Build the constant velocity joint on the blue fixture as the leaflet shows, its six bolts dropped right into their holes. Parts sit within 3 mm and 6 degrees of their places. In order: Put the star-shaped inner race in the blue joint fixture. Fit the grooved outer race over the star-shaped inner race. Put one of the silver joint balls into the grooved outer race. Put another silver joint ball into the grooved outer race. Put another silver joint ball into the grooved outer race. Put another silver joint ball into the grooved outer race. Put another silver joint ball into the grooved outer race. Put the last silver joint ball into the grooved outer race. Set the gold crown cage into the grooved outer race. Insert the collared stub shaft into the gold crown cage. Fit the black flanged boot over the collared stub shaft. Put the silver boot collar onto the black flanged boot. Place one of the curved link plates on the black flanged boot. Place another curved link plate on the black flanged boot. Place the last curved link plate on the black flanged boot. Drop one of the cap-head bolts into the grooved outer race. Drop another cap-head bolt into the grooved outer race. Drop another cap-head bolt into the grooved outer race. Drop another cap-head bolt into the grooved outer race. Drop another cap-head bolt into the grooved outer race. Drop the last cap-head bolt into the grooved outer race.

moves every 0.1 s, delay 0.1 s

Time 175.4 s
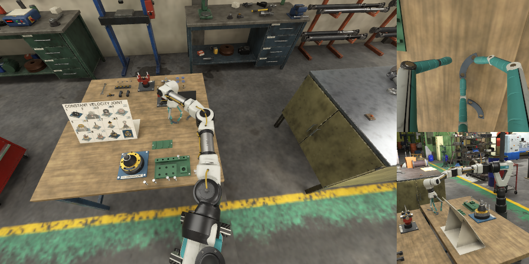C557 R451739437493598480533521592055t500466700i529517700m471517700e510659375 E424556

R499503495
R499504495
R500504495
R500505496
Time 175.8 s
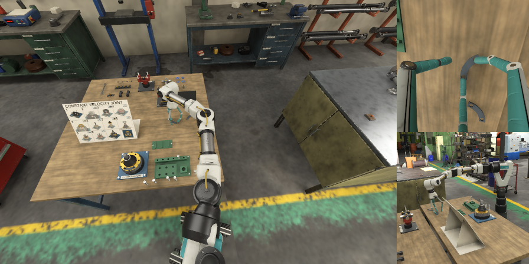C557 R451741436493598480533521592055t500466700i529517700m471517700e511659375 E424556

R501504496
R501505497
R501505497
R501505498
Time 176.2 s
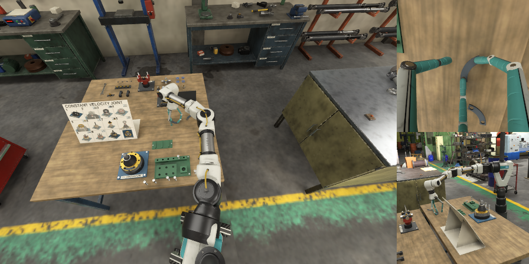C557 R451743436493598480533521592054t500466700i529517699m472517699e511660375 E424556

R501498498i501500500m499500500
hold
Rm498501500
hold
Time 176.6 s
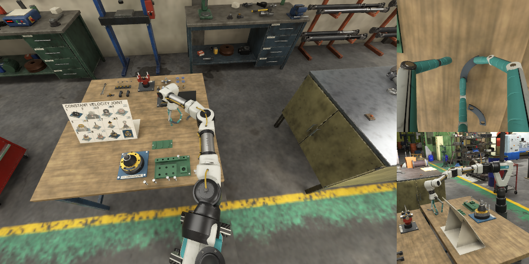C557 R451743436493598481533521592053t500466700i529516699m472516699e511660375 E424556

Rm498501500
Rm498501501
Ri502501501
R501500498
R501502498i502501500
R501503498
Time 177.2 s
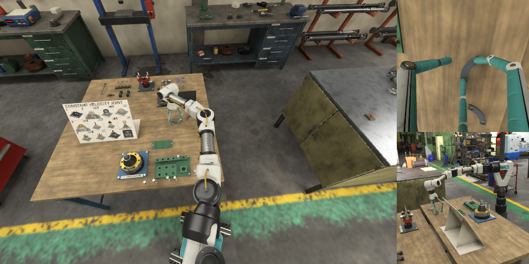C557 R451743436493598480533521592054t500466700i529517700m471517700e511660375 E424556

Rt500501500i501500500m500499500
Rt500507500i494497500m505497500
Rt500502500i499500500m501499500
Rt500512497i484492496m516491496
